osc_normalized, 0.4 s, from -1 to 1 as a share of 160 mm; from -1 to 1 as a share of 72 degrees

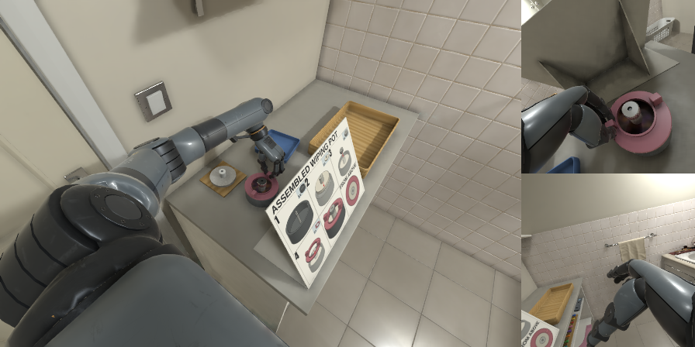R 485 -295 379, 45 65 -61, 88 -44 18, 96, tips 17 -13 122, 29 106 123, 6 107 125, -18 107 121. L 558 356 67, -10 -1 -100, -12 99 0, 7, tips 17 -36 123, 25 -60 125, 6 -59 123, -13 -40 63. Base. Head 38 49. Camera 112 47 695, 51 40 -76, 61 -79 0

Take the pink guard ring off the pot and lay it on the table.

[0.000, 0.000, 0.000, 0.000, 0.000, 0.000, -1.00, 0.000, 0.000, 0.000, 0.000, 0.000, 0.000, 0.000, 0.000, 0.000, 0.000, 0.000, 0.000, -0.016, 0.000, 0.202, 0.000, 0.000, -0.006, 1.00, -0.006, 0.052, 0.025, 0.000, -0.029, 0.016, 0.000, -0.025, 0.014, 0.000, 0.000, -0.017, 0.000, 0.000, 0.000, 0.000, 0.000]
